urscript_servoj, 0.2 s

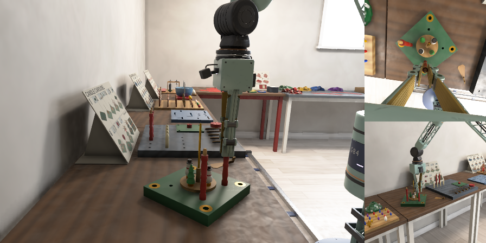R joints -24 41 99 0 40 22, 760 321 145, 0 0 -100, 2 -100 0, 17. Torso joints 149. Camera 917 1035 381, -4 -97 -22, -100 3 3
servoj([-0.4126, 0.7194, 1.7272, 0.0042, 0.6948, 0.3849])
rq_move(231)
set_torso([0.149])

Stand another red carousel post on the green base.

rq_move(213)
